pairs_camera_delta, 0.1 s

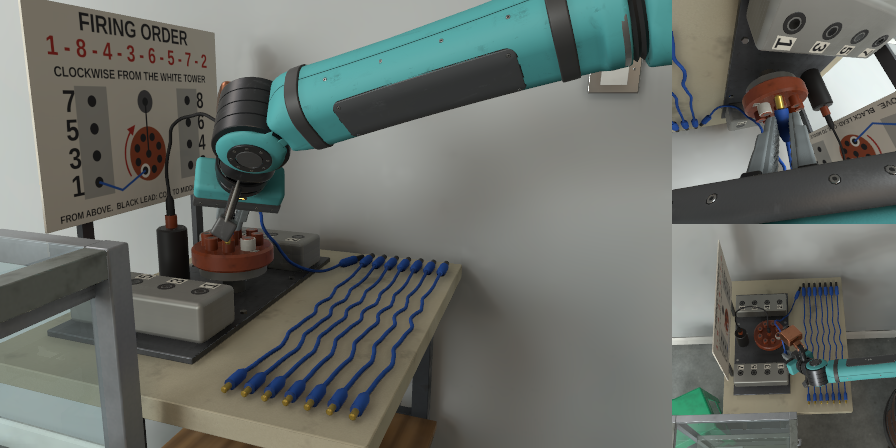R -152 -5 796, -28 46 84, -96 -9 -27, 13. Camera 1142, 0 -97 -22

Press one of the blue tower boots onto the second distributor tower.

position x=-8 y=-5 z=+48 rotation rx=+9.7 ry=-7.0 rz=-1.9 grip=-13
